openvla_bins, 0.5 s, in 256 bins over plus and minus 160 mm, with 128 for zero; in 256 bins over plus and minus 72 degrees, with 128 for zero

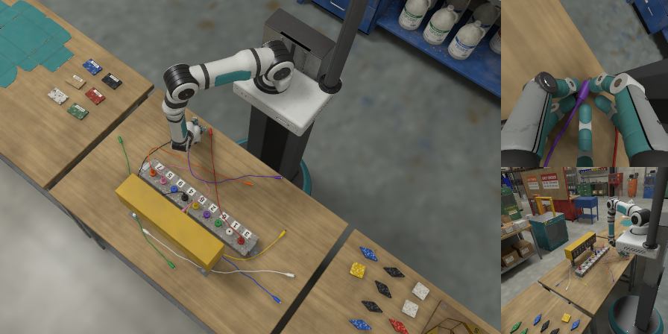R -255 -178 2214, 12 -31 94, 86 50 6, 27, tips 0 -22 147, 21 -7 147, 13 18 147, -11 18 146, -19 -7 146. Base. Camera 1965, 6 -42 -90

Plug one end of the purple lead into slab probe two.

127 131 130 128 128 128 23 128 133 129 123 129 128 124 124 128 131 123 128 133 130 128 128 128 128
